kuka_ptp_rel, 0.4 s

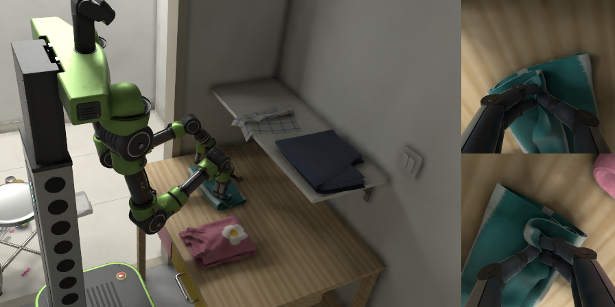R joints -19 7 104 11 -71 164, 539 -44 787, 2 0 -100, -82 -58 -2, 0, tips 0 -7 142, 12 9 144, -12 7 144. L joints -6 5 107 14 -72 159, 550 146 786, 3 0 -100, 89 -45 2, 0, tips 0 7 142, 12 -7 144, -12 -8 145. Torso joints 547. Base. Camera -274 -1381 2104, 43 69 -58, 88 -46 10

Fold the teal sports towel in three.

R: PTP_REL {A1 -0.01, A2 0.08, A3 -0.27, A4 0.01, A5 0.18, A6 -0.03}
L: PTP_REL {A1 0.07, A2 -0.14, A3 0.02, A4 0.21, A5 0.19, A6 -0.03}
